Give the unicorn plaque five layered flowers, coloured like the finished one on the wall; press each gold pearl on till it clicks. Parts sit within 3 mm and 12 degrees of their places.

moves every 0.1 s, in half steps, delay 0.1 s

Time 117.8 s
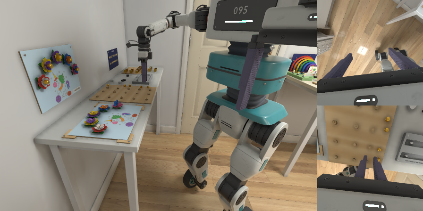C526 R484578480500600499510501600022e535492535 L554541307500600500447500585128e625454292

R513530525
R505520508
hold
hold
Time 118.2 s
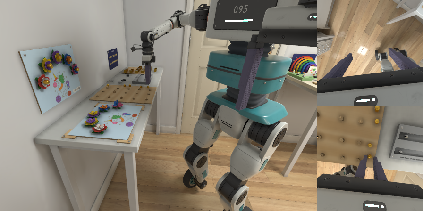C526 R487583485500600500511500599022e537491536 L554541307500600500447500585128e625454292

hold
R498486496500500500519
R495472490500498500500
R483470463500490496500
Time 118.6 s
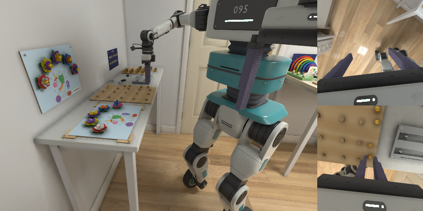C526 R486581485500600500511500599022e537491536 L554541307500600500447500585128e625454292

R468474435502480489500
R458484418503474488500
R457494411503472488500
R459500409504472486500
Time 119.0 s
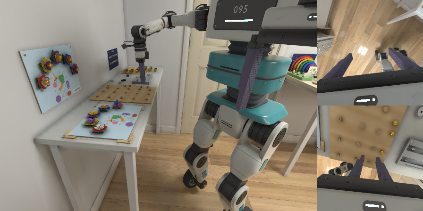C526 R478576467509600503492498600041e514494526 L554541307500600500447500585128e625454292

R457502411504472486500
R457500411503472488500e408508410
R459500409503472488500e418506402
R457500408503472488500e428508397
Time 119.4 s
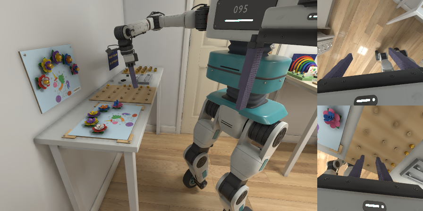C526 R470576450517598508473497596041e498496511 L554541307500600500447500585128e625454292

R459500409503472488500e439506392
R457500411502472489500
R456500410502472489500
R459504412502474489500
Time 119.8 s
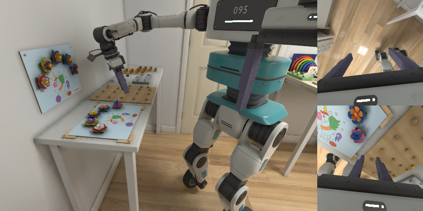C526 R459576428526595516451499587041e481498479 L554541307500600500447500585128e625454292

R462506419503478492500
R470510443502488497500
R483514468500496500500
R491512487
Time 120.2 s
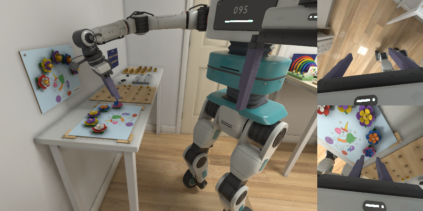C526 R453578414529594520442500581041e479501459 L554541306500600500447500585128e625454292

hold
hold
hold
hold
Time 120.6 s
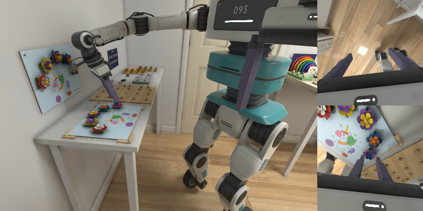C526 R453579414528594520442500581041e479501459 L554541307500600500447500585128e625454292

hold
R499500502
hold
R499500502
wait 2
R501514498505500492500
R502528497511500486500
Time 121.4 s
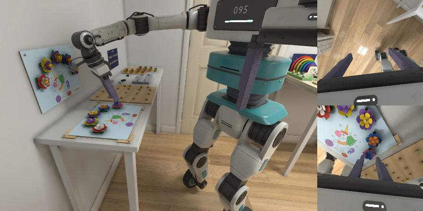C526 R453580414530593521442500581041e479502456 L554541307500600500447500585128e625454292

R503532495509500489500
R501524498
R502512501
hold
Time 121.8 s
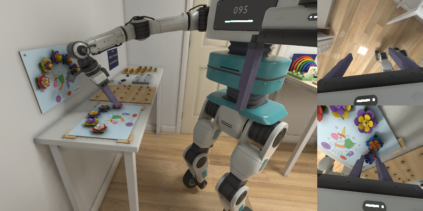C526 R453585414535590525442500581041e481505449 L554541307500600500447500585128e625454292

hold
R500500500500500500497
R499500502500500500496
hold
R500500500
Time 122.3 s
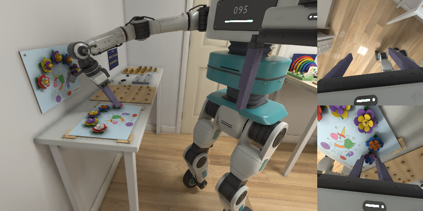C526 R453585414534591525442500581037e481506449 L554541307500600500447500585128e625454292

R500500500500500500497
hold
R500500500500500500497
hold
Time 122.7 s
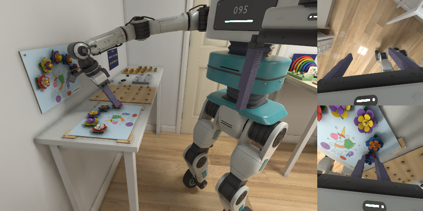C526 R453585414534591525442500581032e481506449 L554541307500600500447500585128e625454292

R500496500
R500482500
R500468500499500502497
R500470500492500512496
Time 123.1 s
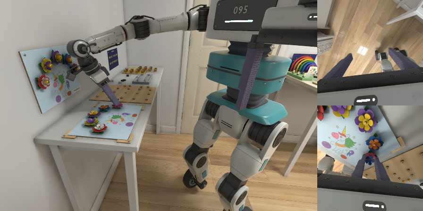C526 R453582414534591525442500581031e480504451 L554541307500600500447500585128e625454292

R500478500484500521508
R499486502481502526500
R500492500480504528508
R501496498480502528500
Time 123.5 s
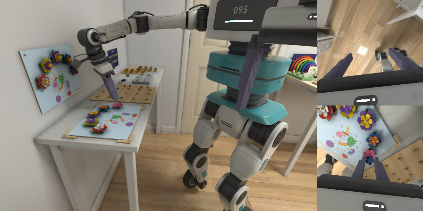C526 R453578414518597514443499582030e479500465 L554541307500600500447500585128e625454292

R500496500480502528500
R500494500479502529500
R502494501479502529500
R502496501479502529500
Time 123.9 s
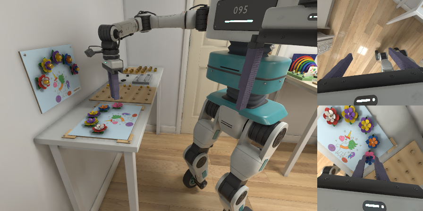C526 R453577414493600496445499583030e483498486 L554541307500600500447500585128e625454292

R502498501480502528500
R501504503480500528500e524498551
R502512501481500526500
R503522499487500516500
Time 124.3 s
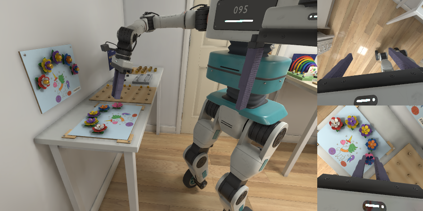C526 R453578414472594482445500584030e489498498 L554541307500600500447500585128e625454292

R502532501
R499522502
hold
R500500500
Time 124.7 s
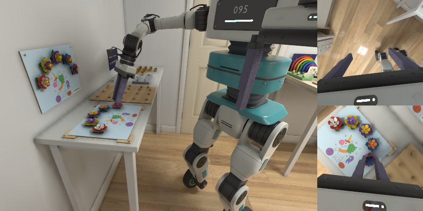C526 R453582414470593480445500584030e489500499 L554541307500600500447500585128e625454292

hold
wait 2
R500502500510492495500
R500502500522482488500
R499502497524478485500
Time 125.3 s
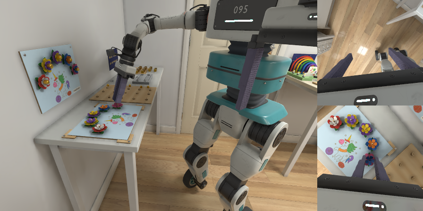C526 R453582414472594482443499582030e488499497 L554541307500600500447500585128e625454292

R499500497521480485500
R500500500514488493500
hold
R502500501500500500500
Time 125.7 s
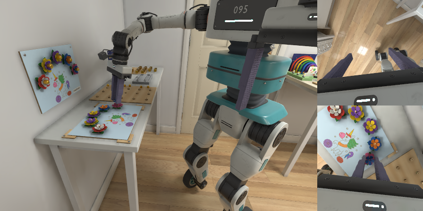C526 R453582414483598494432492573030e484498488 L554541307500600500447500585128e625454292

hold
hold
R501504498
R501506498
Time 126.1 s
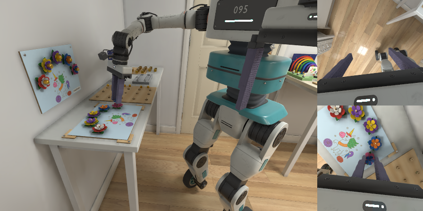C526 R453582414483598494432493573030e484499489 L554541307500600500447500585128e625454292

R500510500
R500512500
R500512500
R500510500500500500510
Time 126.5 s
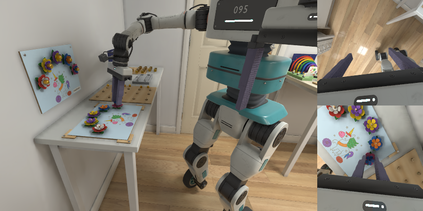C526 R454584414483598494432493573030e484499488 L554541307500600500447500585128e625454292

R500506500
hold
hold
hold
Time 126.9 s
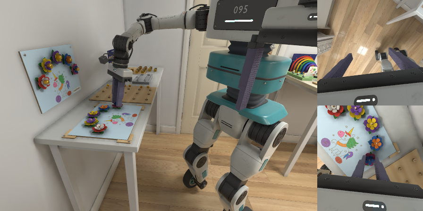C526 R454586414483598494432493573040e484500488 L554541307500600500447500585128e625454292

hold
R500498500500500500497
R500484500
R503468507500502500500
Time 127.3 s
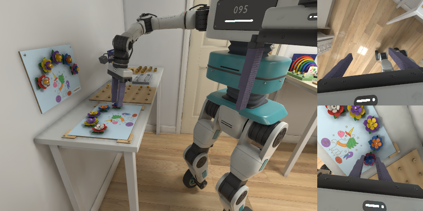C526 R454586414483598494432493573040e484500488 L554541307500600500447500585128e625454292

R514460533499512497500
R528460563499524494500
R538474581500530493497
R541490591500532493500
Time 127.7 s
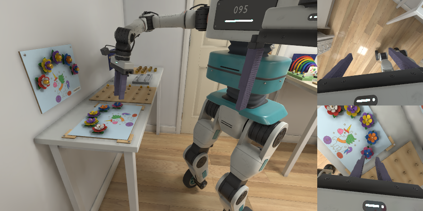C526 R458577423485599495441495581034e489496500 L554541307500600500447500585128e625454292

R544498595500532493497
R544500595501532491500
R544502595501534491497
R544502595501534491500
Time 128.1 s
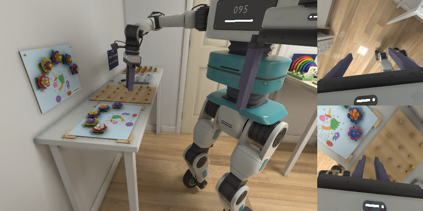C526 R467576444489599498463498593028e503495516 L554541307500600500447500585128e625454292

R544500595499534490497
R544500595498532492500
R544500595500532493497
R542502594501532491500e588496545 Le500498500
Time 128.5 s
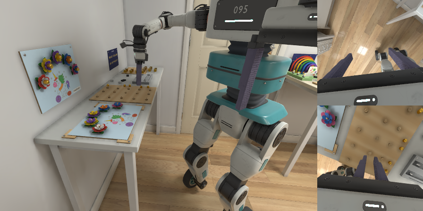C526 R477576465495600499488500599022e522493530 L554541307500600500447500585128e625454292

R540512590501532491500
R536524580502528494500
R525530554502516497500
R513530525
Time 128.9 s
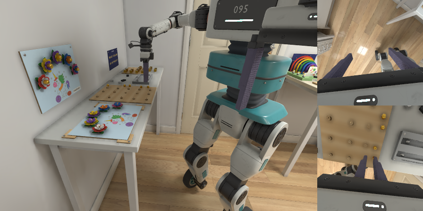C526 R486580484500600500510500599022e537492536 L554541307500600500447500585128e625454292

R502520508
R499506502500500500500
hold
hold
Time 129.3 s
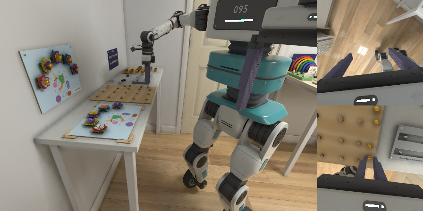C526 R486583485500600500511500599022e537491536 L554541307500600500447500585128e625454292

hold
hold
R502514497
R503526495
R502526497
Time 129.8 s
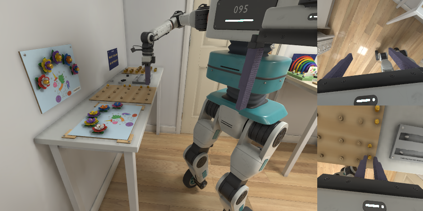C526 R487586485500600500511500599022e535491535 L554541307500600500447500585128e625454292

R500518500
R500510500
hold
hold
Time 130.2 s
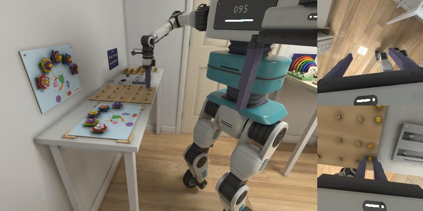C526 R487589485500600500511500599022e534491535 L554541307500600500447500585128e625454292

R500500500500500500485
hold
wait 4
R500498500
R500484500
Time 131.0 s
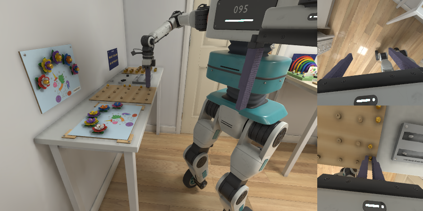C526 R487589485500600500511500599013e534491535 L554541307500600500447500585128e625454292

R498468496
R494450477e497510501
R484442451
R475460424
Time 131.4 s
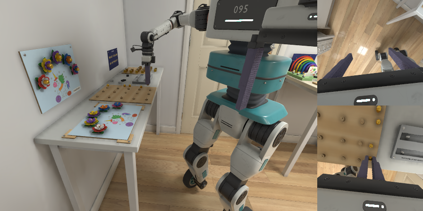C526 R486582483500600500511500599013e535492535 L554541307500600500447500585128e625454292

R471484408
R468496401
R468500401
R468500401
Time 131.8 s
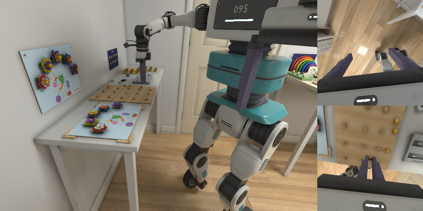C526 R479576461500600501511499599013e511494524 L554541307500600500447500585128e625454292

R468500401
R468500401
R468500401
R468500401e438500415
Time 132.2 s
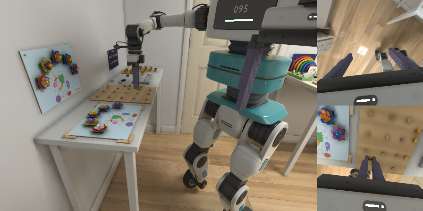C526 R473576442501600500511499599013e498495511 L554541307500600500447500585128e625454292

R468500401
R468498401
R468500401
R468500401
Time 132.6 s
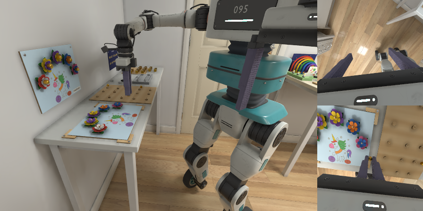C526 R465576417501600500511499599013e483496486 L554541307500600500447500585128e625454292

R468500401
R467500400
R467500400
R468500401
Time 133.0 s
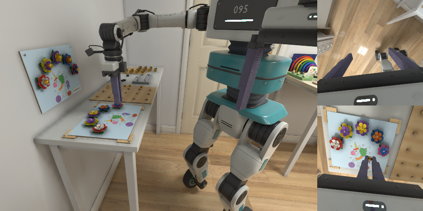C526 R458576395501600501511499599013e479498463 L554541307500600500447500585128e625454292

R467500403
R468506406
R471512412
R478520438
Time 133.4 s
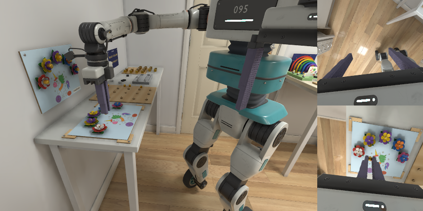C526 R452577374501600500511499599013e482500438 L554541307500600500447500585128e625454292

R486524470
R492516490
hold
hold
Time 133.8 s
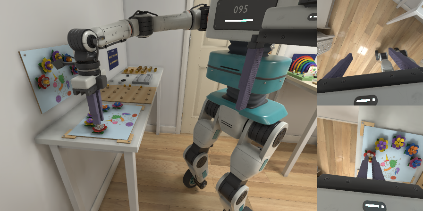C526 R449581367500600500511500599013e485502432 L554541307500600500447500585128e625454292

hold
R499506502
R500510500
R500514500
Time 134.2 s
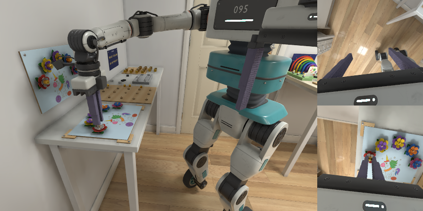C526 R449582367500600500511500599013e485503432 L554541307500600500447500585128e625454292

R500514500500500500510
R502510501500500500509
hold
hold
